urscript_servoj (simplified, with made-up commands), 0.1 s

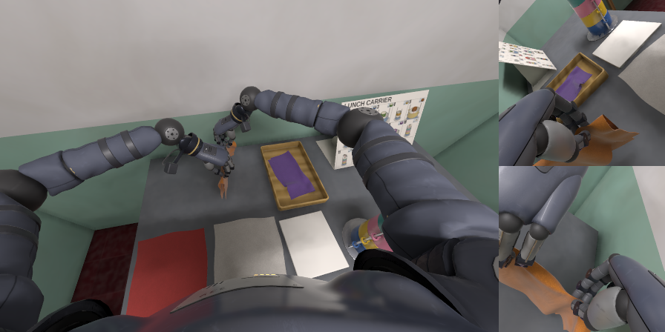R joints 78 19 -88 69 101 -55 -39, 593 11 156, 0 -3 -100, 14 99 -3, 0, tips 16 41 123, 21 55 125, 4 55 125, -12 50 122, -28 52 109. L joints 72 39 -85 102 101 -55 -46, 454 39 158, 1 -6 -100, 16 99 -6, 0, tips 15 -46 122, 21 -58 125, 4 -57 124, -12 -55 122, -28 -57 109. Torso joints 736. Base. Head -9 54. Camera 122 -10 657, 58 -9 -81, -15 -99 0
right: servoj([1.3547, 0.3304, -1.5285, 1.2060, 1.7603, -0.9625, -0.6809])
right: rq_move(255)
right: set_thumb([0.016, 0.041, 0.123])
right: set_index([0.021, 0.055, 0.125])
right: set_middle([0.004, 0.055, 0.125])
right: set_ring([-0.012, 0.050, 0.122])
right: set_little([-0.028, 0.052, 0.109])
left: servoj([1.2482, 0.6785, -1.4835, 1.7800, 1.7686, -0.9577, -0.7970])
left: rq_move(255)
left: set_thumb([0.015, -0.046, 0.122])
left: set_index([0.021, -0.058, 0.125])
left: set_middle([0.004, -0.057, 0.124])
left: set_ring([-0.012, -0.055, 0.122])
left: set_little([-0.028, -0.057, 0.109])
set_torso([0.736])
set_base([0.000, 0.000, 0.0000])
set_head([-0.1502, 0.9496])

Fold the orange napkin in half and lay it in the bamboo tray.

right: servoj([1.3602, 0.3793, -1.5121, 1.2292, 1.7918, -1.0161, -0.7578])
right: set_thumb([0.016, 0.052, 0.118])
right: set_index([0.020, 0.047, 0.122])
right: set_middle([0.004, 0.051, 0.123])
right: set_little([-0.028, 0.053, 0.109])
left: servoj([1.2694, 0.6352, -1.5061, 1.8099, 1.6943, -0.9008, -0.6545])
left: set_thumb([0.017, -0.054, 0.118])
left: set_index([0.021, -0.051, 0.122])
left: set_middle([0.004, -0.056, 0.124])
set_head([-0.1497, 0.9475])
